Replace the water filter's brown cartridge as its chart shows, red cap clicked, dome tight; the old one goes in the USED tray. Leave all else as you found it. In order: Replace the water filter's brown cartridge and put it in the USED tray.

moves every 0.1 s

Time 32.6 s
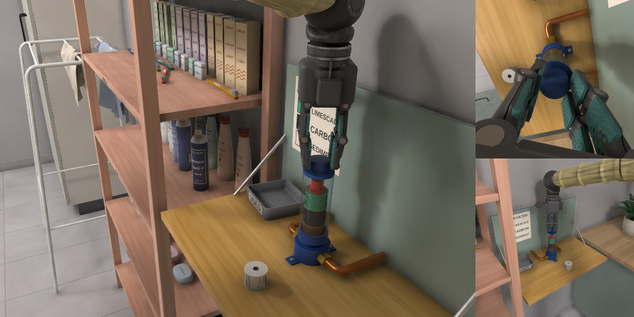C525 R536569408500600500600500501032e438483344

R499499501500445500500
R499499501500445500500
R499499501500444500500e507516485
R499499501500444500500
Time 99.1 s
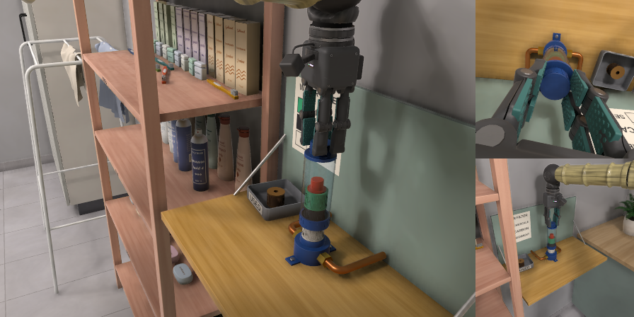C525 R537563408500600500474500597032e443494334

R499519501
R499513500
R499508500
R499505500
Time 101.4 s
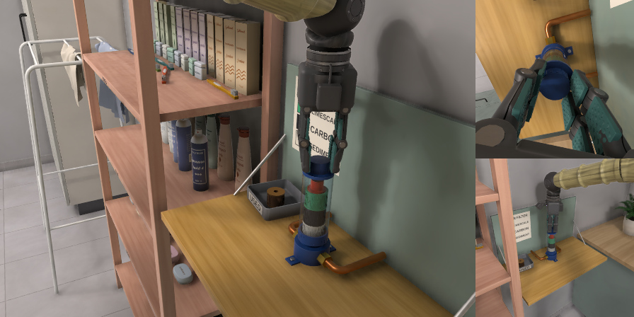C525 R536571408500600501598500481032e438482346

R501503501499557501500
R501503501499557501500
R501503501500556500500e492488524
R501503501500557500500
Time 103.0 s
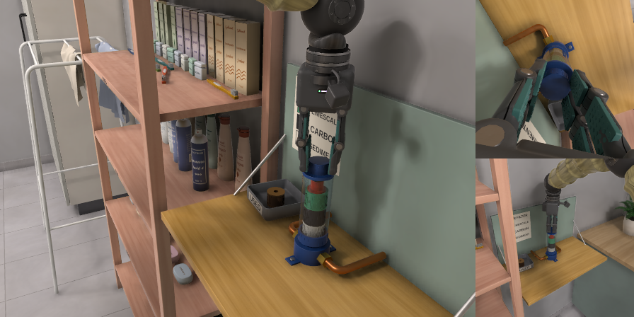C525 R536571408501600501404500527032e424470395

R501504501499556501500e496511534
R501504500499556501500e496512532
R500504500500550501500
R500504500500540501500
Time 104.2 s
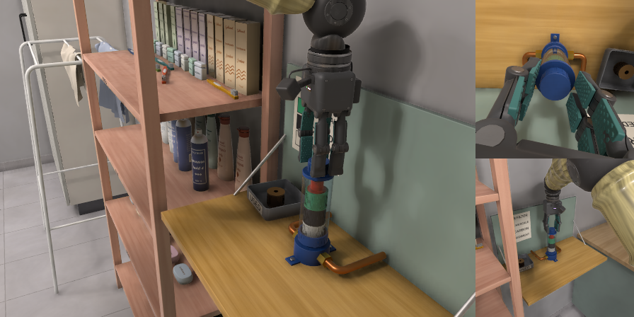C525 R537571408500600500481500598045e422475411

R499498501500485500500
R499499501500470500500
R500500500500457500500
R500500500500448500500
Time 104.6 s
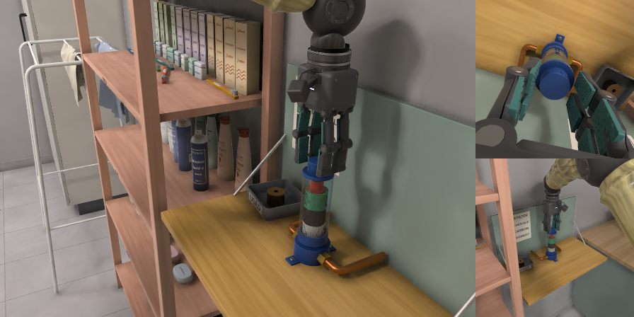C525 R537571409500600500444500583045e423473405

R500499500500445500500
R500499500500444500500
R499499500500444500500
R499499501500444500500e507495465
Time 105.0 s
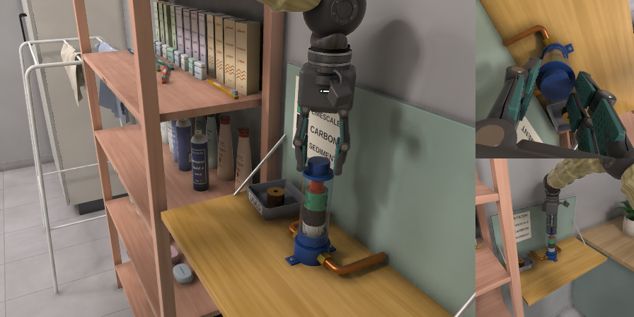C525 R537571408500600499401500515045e425470393

R500499501501445500500
R500500500501445500500
R500500500500445500500
R499499500500444499500
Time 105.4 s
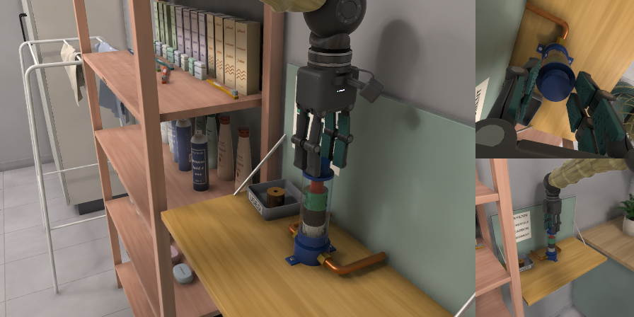C525 R537571408500600500422500437045e428470378

R499499500500444500500
R499500500500444500500e510508467
R500501500500445500500
R500500500500445500500
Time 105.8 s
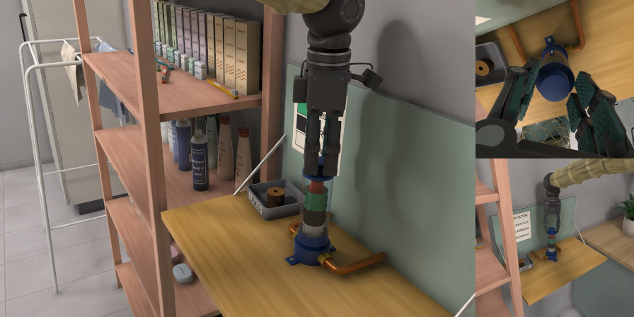C525 R537571408500600500494500400045e432473365

R499499501500444500500
R499499501500444500500
R499500500500444500500e510514473
R500500500500445500500
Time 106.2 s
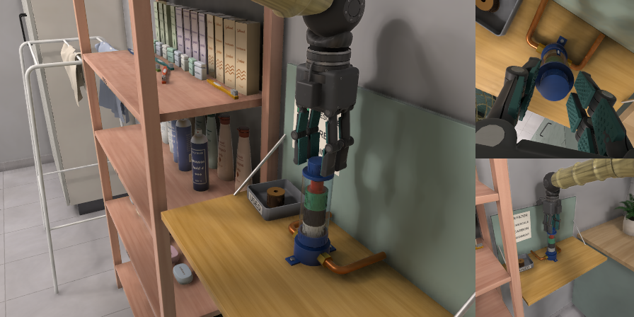C525 R537571409500600500570500428045e435477354

R500500500500445500500
R499499501500445500500
R499499501500444500500e509516479
R499499500500444500500
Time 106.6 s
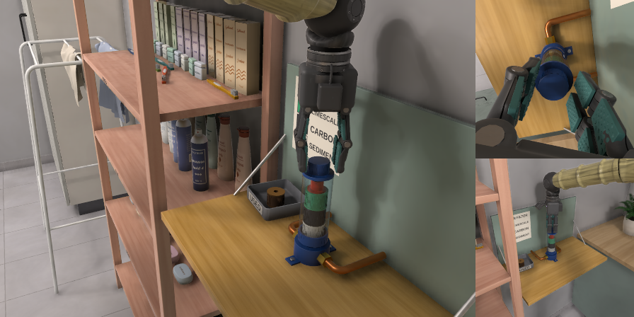C525 R537571409500600500600500503045e439484345

R500500500500445500500
R500500501500445500500
R499499501500444500500e507517485
R499500500500444500500
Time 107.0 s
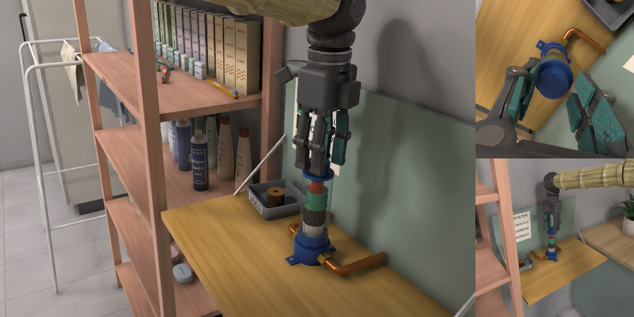C525 R537571409500600500565500576045e442490338

R500501500500446500500
R500500501500447500500
R499499501500453500500
R499499500500461500500e504511491
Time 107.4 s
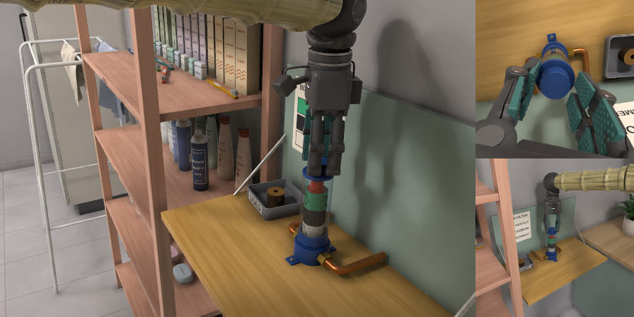C525 R537571409500600500495500600045e444495334

R499499500500476500500
R499500500500491500500
R499500501
hold
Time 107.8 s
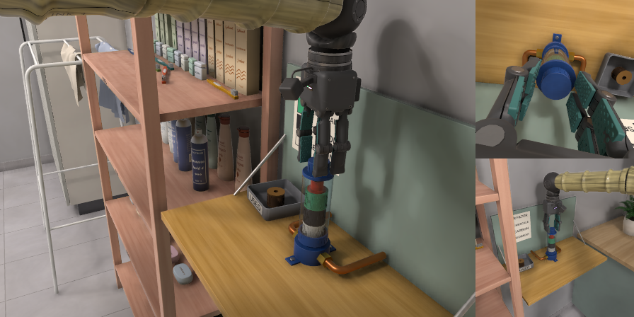C525 R537571408500600500473500596045e445497333

R499499501500500500460
R500500500500500500460
R500500500500500500460
R499499500500500500466
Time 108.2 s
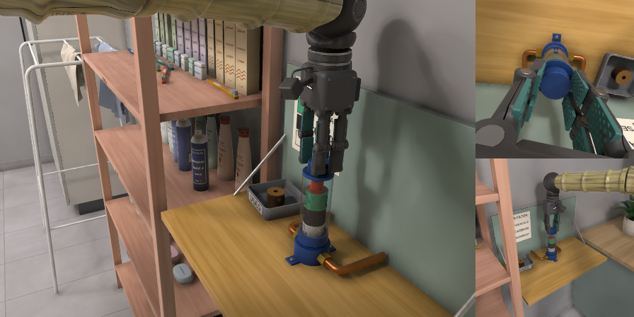C525 R537571409500600500473500596033e445497333

R499499500500502500500
R499499500500514500500
R499500500500529500500
R499500501500542500500
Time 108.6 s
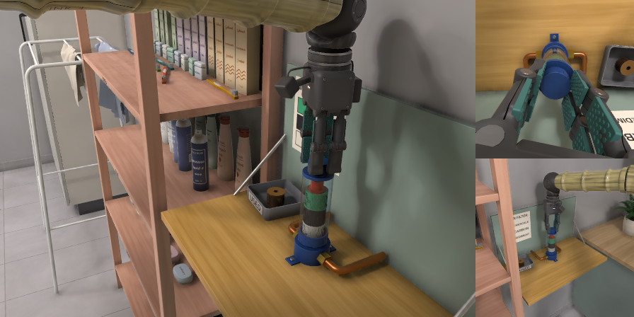C525 R537571408500600500494500600032e444496334

R499500501500549500500e496489508
R499500501500553500500
R499500501500555500500
R499500501500556500500e494487512
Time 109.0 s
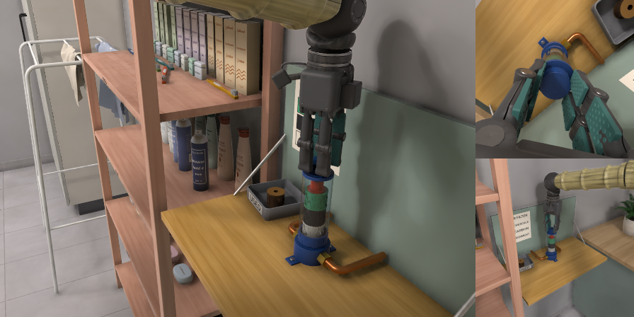C525 R537572408500600500557500582032e442490338

R500500501500556500500
R500500501500556500500
R500500502500556500500
R500500502500556500500e494486519
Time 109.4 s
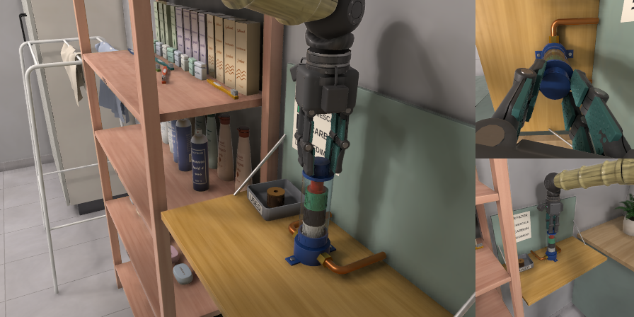C525 R536572408500600501600500503032e439484344

R501500502500556501500
R501500502500555501500
R501501502500555500500
R501501502500556500500e492487523
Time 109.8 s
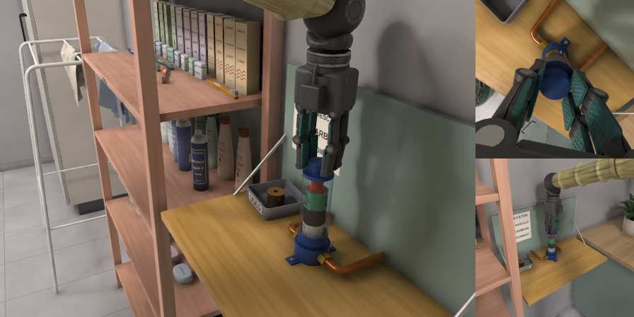C525 R536572408500600500570501428032e435478353

R501501501500556500500
R501501501499556500500
R502501501499556500500e492490529
R502501501499556500500
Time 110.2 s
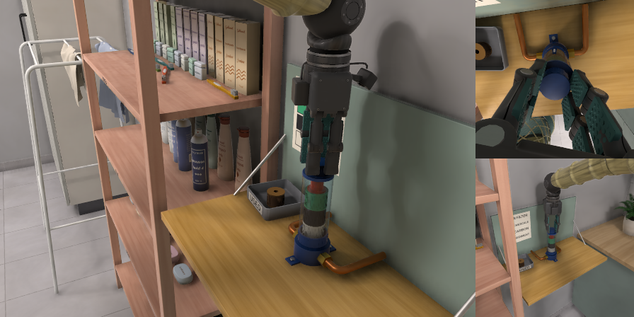C525 R536571408499600501494501400032e432473364

R501501501499555500500
R501502501499556500500
R501502501499556500500e491496533
R501502500498556500500
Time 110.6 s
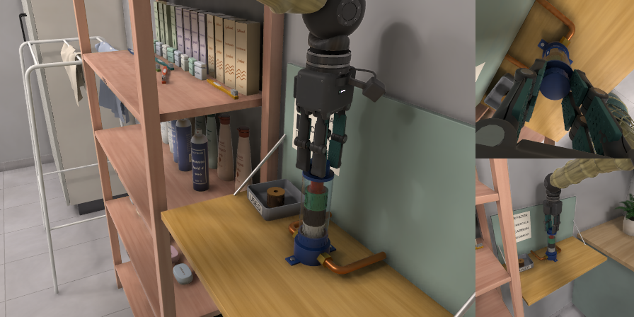C525 R536571409500600501429501430032e428470377

R501502500498555500500
R501502500499555501500
R501502500499556501500e494504533
R501502500499556501500
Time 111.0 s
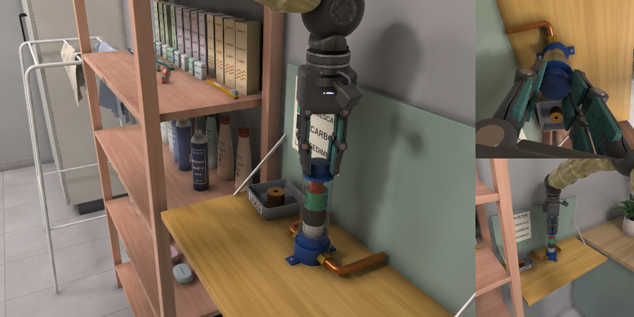C525 R536571409500600501400500504032e425470391

R501502500499556501500
R500502500499556501500
R500503500499555501500
R500503500499549501500
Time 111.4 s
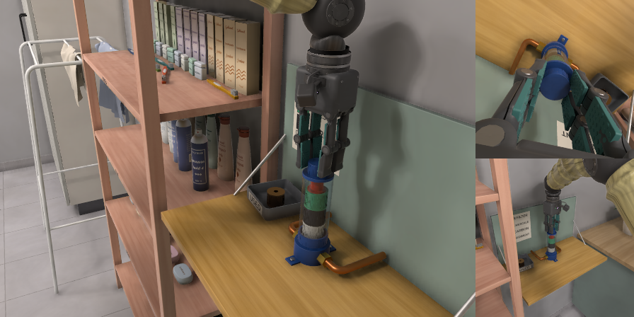C525 R536571408500600501444499583032e423473405

R500503500499541500500
R500503500499526500500
Re499507511
hold
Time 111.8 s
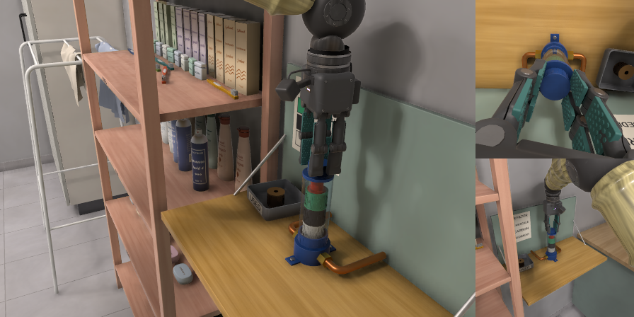C525 R536571408500600501481499598032e422476411

hold
R500501500499500500513
R500500500
hold
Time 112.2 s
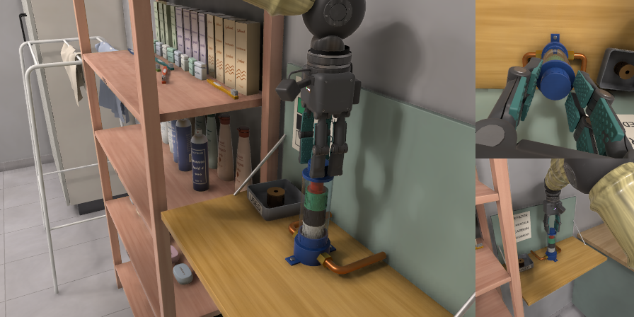C525 R537571408500600500482500598045e422476412

R499499501500497500500
R499499501500484500500
R500499500500469500500
R500500500500456500500
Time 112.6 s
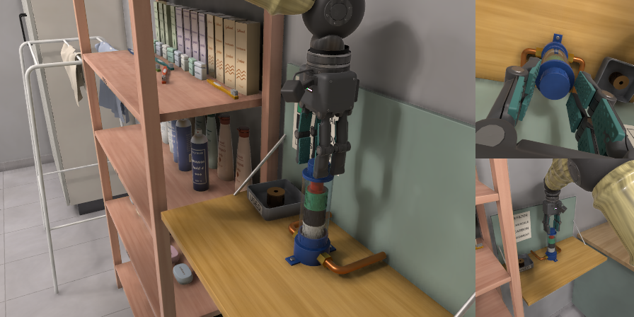C525 R537571409500600500459500591045e422475409

R500499500500449500500
R499499500500445500500
R499499500500444500500
R499499500500444500500
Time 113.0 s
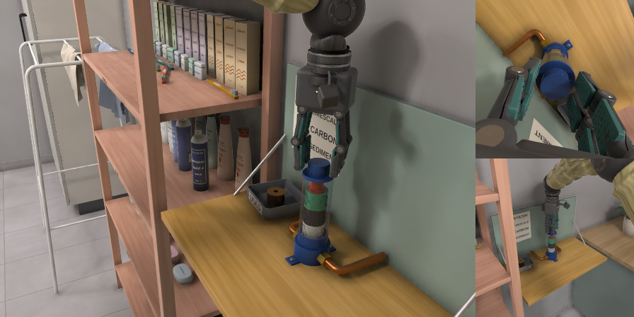C525 R537571409500600500411500545045e424471397

R500500500500445500500e508495466
R500499500500444500500
R500499500501444500500
R499500500501444500500
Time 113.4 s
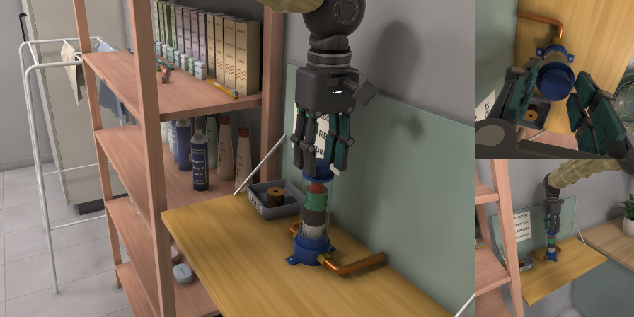C525 R537572408500600500411500454045e427470383

R499500501500445500500
R499499501500445500500
R500499501500445500500e510507467
R500500500500445500500
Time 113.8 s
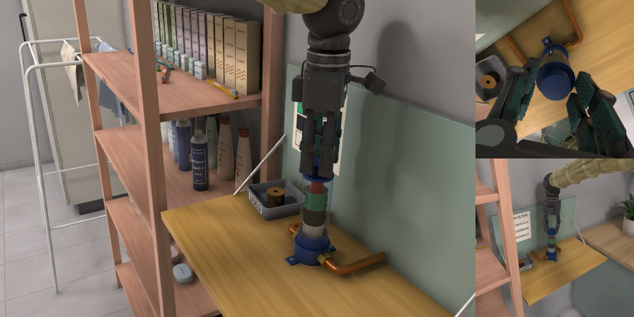C525 R537571409500600500473500404045e430471370

R500500499500444500500
R499500500500444500500
R499499501500444500500
R499499501500444500500
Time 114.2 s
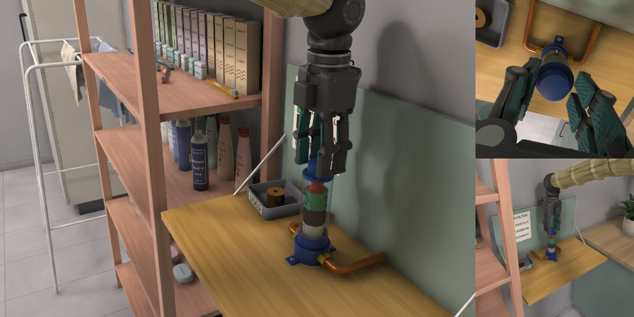C525 R537572409500600500553500415045e434475358

R500500500500445500500e510515473
R500501500500445500500
R500500500500445500500
R499499501501444500500
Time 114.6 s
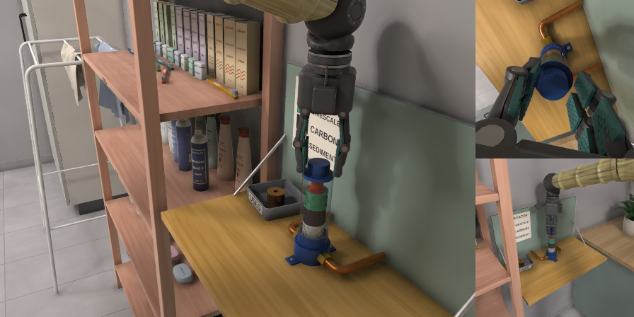C525 R537572408500600500598500481045e438482348

R499499501500444500500
R499500500500445500500e508516482
R500500500500444500500
R500500500500444500500
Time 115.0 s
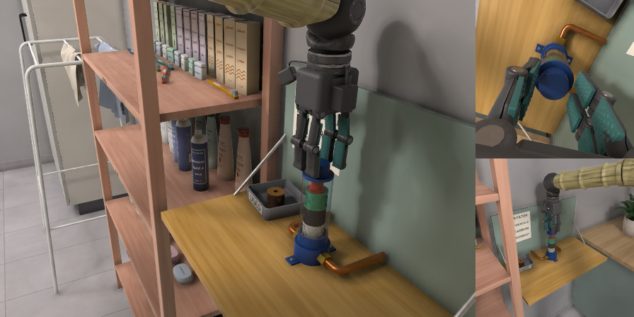C525 R537572408500600500580500561045e441488340

R499499501500445500500
R499500501500445500500e506516486
R499500501500445500500
R499500500500452500500
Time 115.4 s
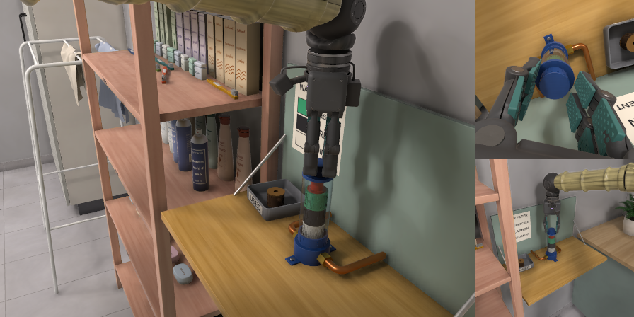C525 R537572409500600500520500598045e444494335

R499499501500461500500
R499499501500478500500
R499499500500492500500
hold
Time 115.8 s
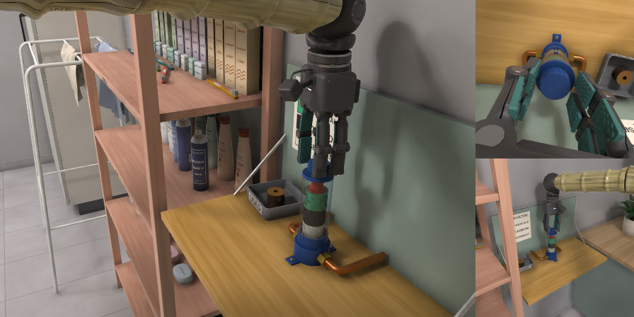C525 R537572408500600500473500596045e444496334

hold
R500500501500501500460
R500500501500501500460
R499500501500500500460
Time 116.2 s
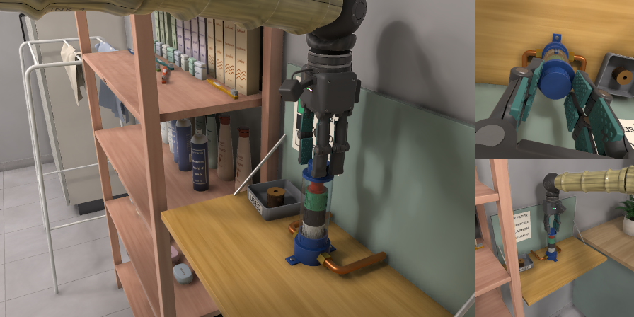C525 R537572409500600500474500597033e445496334

R499499500500500500467
R499499500500502500500
R499499500500515500500
R499499500500531500500e497495502
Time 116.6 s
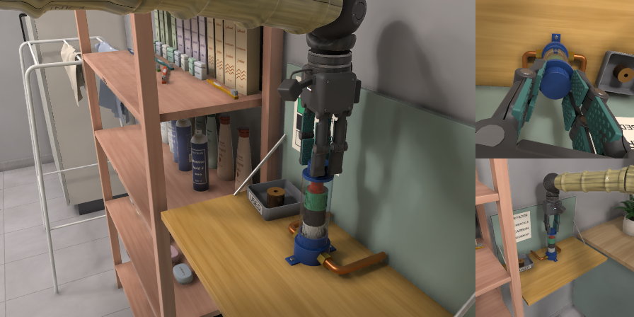C525 R537572408500600500482500598033e444496334

R499500500500544500500
R499500501500551500500
R499500501500554500500
R499500501500556500500e494487510
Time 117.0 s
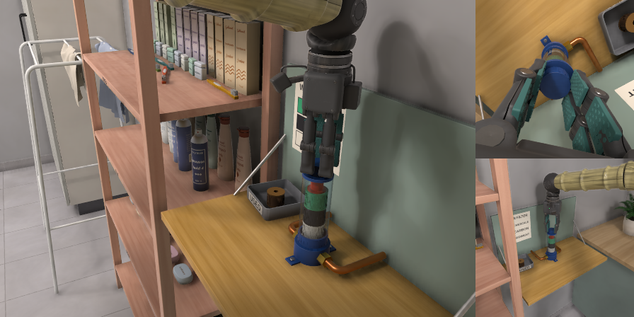C525 R537572408499600500552500586033e442491338

R499500501500556500500
R499500501500556500500
R500500502500556500500
R500500502499556500500e493486518
